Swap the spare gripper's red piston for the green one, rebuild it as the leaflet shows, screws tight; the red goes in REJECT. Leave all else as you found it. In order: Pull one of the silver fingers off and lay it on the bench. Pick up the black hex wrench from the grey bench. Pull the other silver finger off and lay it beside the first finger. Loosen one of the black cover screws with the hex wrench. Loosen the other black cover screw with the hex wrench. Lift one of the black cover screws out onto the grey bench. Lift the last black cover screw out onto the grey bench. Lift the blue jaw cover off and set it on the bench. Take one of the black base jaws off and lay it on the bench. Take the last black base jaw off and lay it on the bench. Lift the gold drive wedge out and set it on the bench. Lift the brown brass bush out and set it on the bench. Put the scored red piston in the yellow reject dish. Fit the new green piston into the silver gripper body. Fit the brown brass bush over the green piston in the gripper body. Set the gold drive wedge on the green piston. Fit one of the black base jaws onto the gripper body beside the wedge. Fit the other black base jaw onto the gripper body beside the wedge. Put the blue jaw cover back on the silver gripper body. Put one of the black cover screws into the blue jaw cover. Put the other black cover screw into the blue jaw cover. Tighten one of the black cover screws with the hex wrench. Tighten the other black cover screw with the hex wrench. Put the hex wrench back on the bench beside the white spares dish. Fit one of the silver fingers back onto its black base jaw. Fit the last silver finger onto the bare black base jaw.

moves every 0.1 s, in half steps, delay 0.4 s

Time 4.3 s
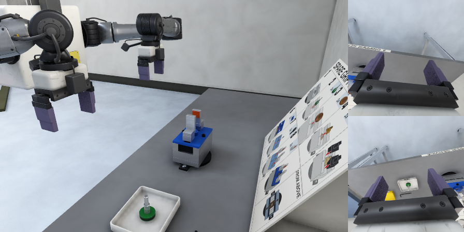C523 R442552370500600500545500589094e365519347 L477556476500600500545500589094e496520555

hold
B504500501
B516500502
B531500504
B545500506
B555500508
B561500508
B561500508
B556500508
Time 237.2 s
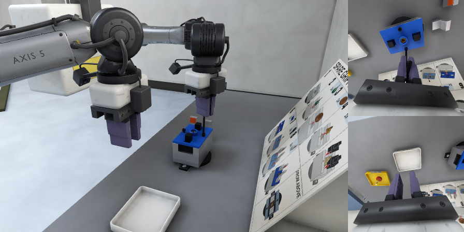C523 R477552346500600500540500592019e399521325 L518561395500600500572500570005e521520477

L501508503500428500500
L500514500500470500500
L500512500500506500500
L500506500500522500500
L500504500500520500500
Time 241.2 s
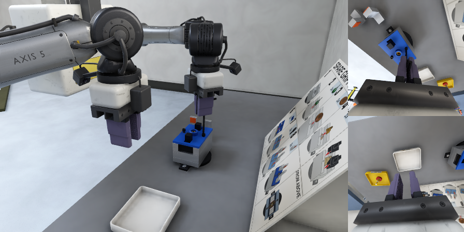C523 R477552346500600500540500592019e399522325 L517561395500600500553500415005e521520477

L503500499500382500500e500500500
L502500501500382500500
L502500501500384500500
L502502501500384500500e501496503
L502500501500382500500
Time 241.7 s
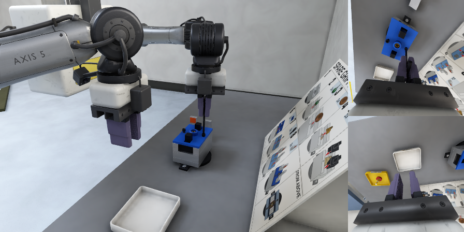C523 R477552346500600500540500592019e399522325 L518561395500600500600500493005e521520477

L502500501500382500500
L501500503500382500500
L501500503500384500500e502498504
L501502503500392500500
L499508502500428500500
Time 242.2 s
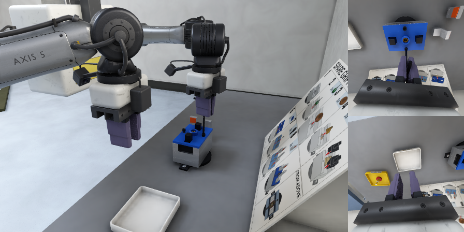C523 R477552346500600500540500592019e399522325 L518561395500600500547500588005e521520477

L499514502500470500500
L500510500500504500500
L500506500500522500500
L500504500500520500500
hold
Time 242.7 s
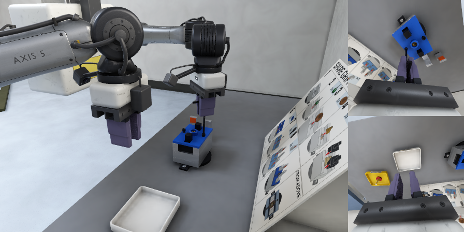C523 R477552346500600500540500592019e399522325 L518562396500600500465500594005e521520478

hold
L500504500500548500500
L499504497500594500500e498498499
L499504497501616498500
L498504499501616498500
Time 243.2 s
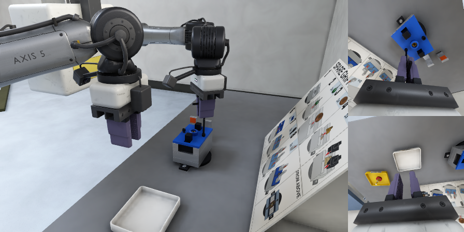C523 R477552346500600500540500592019e399522325 L518562396500600500475500597005e521521477

L498504499500618500500
Re501500498 L498504499500618500500e498498499
L498504499500616500500
L498504499500618500500
L498504499500618500500
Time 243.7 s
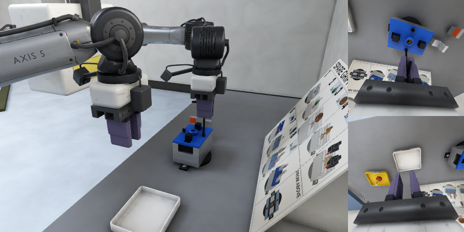C523 R477552346500600500540500592019e399521325 L518562395500600500554500584005e521521477

L497504501500618500500e500496500
L497504501500618500500
L497504501500618500500
L497504501500616500500
L497504501500618500500e500500500
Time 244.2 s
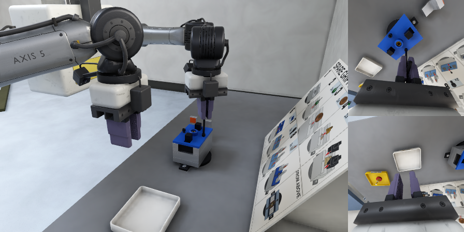C523 R477552346500600500540500592019e399521325 L518562395500600500600500507005e521521477

L498504503500618500500
L498504503500618500500
L499504502500616500500
L499504502500616500500e501496503
L501504503500618500500
